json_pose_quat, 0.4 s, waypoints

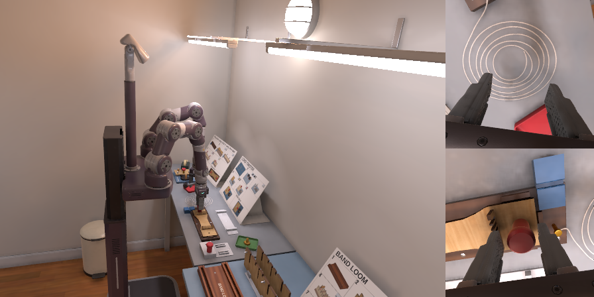R 323 -8 67, 1 0 -100, -1 100 0, 46. L 344 176 100, 0 0 -100, -82 57 0, 68. Base. Camera -86 -1591 992, 30 90 -32, 95 -29 7
{"right": {"position": [0.323, -0.008, 0.067], "rotation": [0.004, -0.006, 1.000, 0.002], "gripper": 0.046}, "left": {"position": [0.344, 0.176, 0.100], "rotation": [0.001, 0.464, -0.886, 0.000], "gripper": 0.068}, "base": [0.000, 0.000, 0.000]}

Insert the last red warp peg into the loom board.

{"right": {"position": [0.319, -0.062, 0.099], "gripper": 0.056}, "left": {"position": [0.343, 0.176, 0.100]}}
